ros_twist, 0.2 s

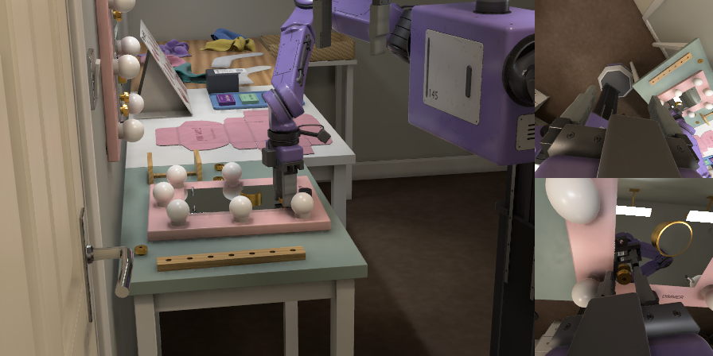R 361 -273 49, 0 0 -100, 5 -100 0, 35. L 420 180 453, 0 0 -100, 46 -89 0, 94. Base. Camera 968 1364 662, -31 -90 -31, -94 33 -2

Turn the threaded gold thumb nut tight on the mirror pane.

right_twist: {linear: {x: 0.000, y: 0.002, z: 0.001}, angular: {x: 0.00, y: 0.00, z: 2.08}}
right_gripper: {position: 0.035}
left_twist: {linear: {x: 0.000, y: 0.000, z: 0.000}, angular: {x: 0.00, y: 0.00, z: 0.00}}
left_gripper: {position: 0.094}
cmd_vel: {linear: {x: 0.000, y: 0.000}, angular: {z: 0.00}}
